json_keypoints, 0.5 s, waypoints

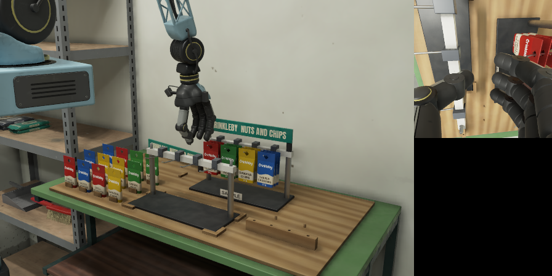R 640 177 246, 11 3 -99, 96 24 12, 26, tips 0 -26 176, 30 24 178, 0 24 178, -30 23 178. Camera -186 -925 614, 60 75 -26, 78 -62 0
{"arm": {"points": [626.8, 174.2, 365.1, 618.2, 171.9, 243.2, 662.5, 182.9, 248.6], "thumb": [0.0, -25.7, 175.7], "index": [30.3, 24.0, 177.8], "middle": [0.0, 23.6, 177.9], "ring": [-30.3, 23.3, 178.0]}}

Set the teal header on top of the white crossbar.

{"arm": {"points": [666.9, 288.5, 348.4, 661.5, 286.7, 226.8, 701.0, 295.4, 231.8], "thumb": [0.0, -24.7, 175.1], "index": [30.3, 23.1, 178.6], "middle": [0.0, 22.6, 178.7], "ring": [-30.3, 23.0, 177.8]}}
